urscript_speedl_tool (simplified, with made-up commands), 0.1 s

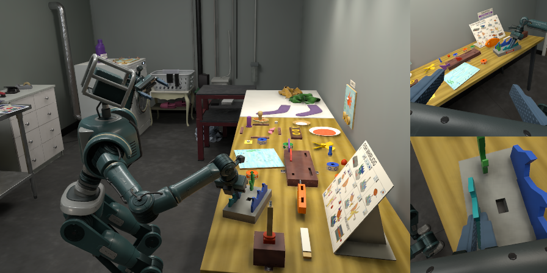R 102 657 1241, 24 83 51, 91 0 -42, 8. L -255 368 1858, 76 27 -59, -64 44 -63, 110. Base. Camera 709, -1 32 95, 100 3 0

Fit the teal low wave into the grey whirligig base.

right: speedl(in_tool([-0.014, 0.000, 0.020, 0.00, 0.00, 0.00]), a=5)
right: rq_move(255)
left: speedl(in_tool([0.000, 0.000, 0.000, 0.00, 0.00, 0.00]), a=5)
left: rq_move(0)
set_base([0.000, 0.000, 0.00])
